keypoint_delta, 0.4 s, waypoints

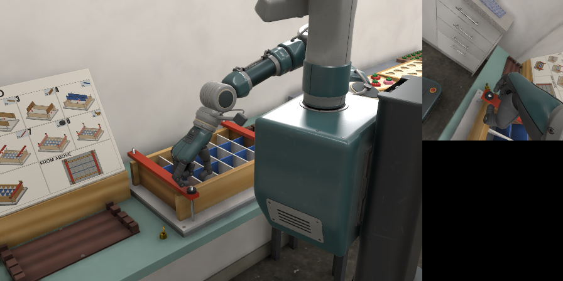R -58 554 913, 4 100 -1, -78 3 -63, 19, tips 17 23 106, 17 71 108, 6 44 74, -10 40 66, -21 40 59. Base. Camera 660, -1 43 90, 100 3 0

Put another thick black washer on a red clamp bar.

R607485607497501493500500504t500500500i500500500m500500500r500500500l500499501 B500500500
